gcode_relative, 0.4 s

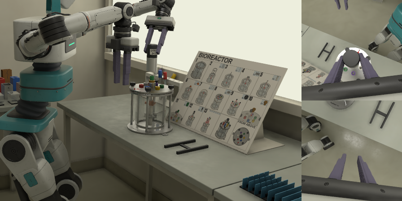R 400 -271 279, 0 0 -100, 78 -62 0, 36. L 496 54 357, -20 -53 -82, -94 34 1, 47. Base. Camera 585 -1874 607, -4 97 -24, 100 5 4

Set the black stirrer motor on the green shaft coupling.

T2 G91 G1 X3.3 Y-8.9 Z-2.4 A0.0 B0.0 C0.0 S36.6
